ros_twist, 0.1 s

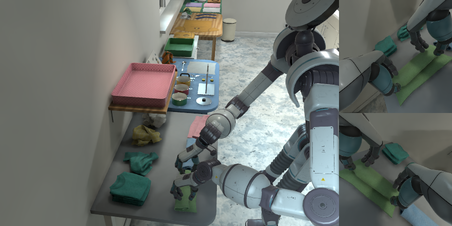R 536 204 804, -5 -1 -100, 98 18 -5, 28, tips 21 34 153, 30 82 155, 6 82 155. L 532 365 802, -5 1 -100, -98 17 5, 28, tips 21 -34 153, 30 -83 154, 6 -83 154. Base. Camera 456 1285 1892, 13 -82 -56, -99 -15 -1

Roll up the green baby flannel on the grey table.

right_twist: {linear: {x: 0.042, y: 0.000, z: 0.012}, angular: {x: -0.03, y: 0.17, z: -0.04}}
right_gripper: {position: 0.028}
right_thumb: {thumb_x: 0.000, thumb_y: 0.000, thumb_z: 0.000}
right_index: {index_x: 0.000, index_y: 0.000, index_z: 0.000}
right_middle: {middle_x: 0.000, middle_y: 0.000, middle_z: 0.000}
left_twist: {linear: {x: 0.045, y: 0.002, z: 0.008}, angular: {x: 0.03, y: 0.17, z: -0.01}}
left_gripper: {position: 0.028}
left_thumb: {thumb_x: 0.000, thumb_y: 0.000, thumb_z: 0.000}
left_index: {index_x: 0.000, index_y: 0.000, index_z: 0.000}
left_middle: {middle_x: 0.000, middle_y: 0.000, middle_z: 0.000}
cmd_vel: {linear: {x: 0.000, y: 0.000}, angular: {z: 0.00}}
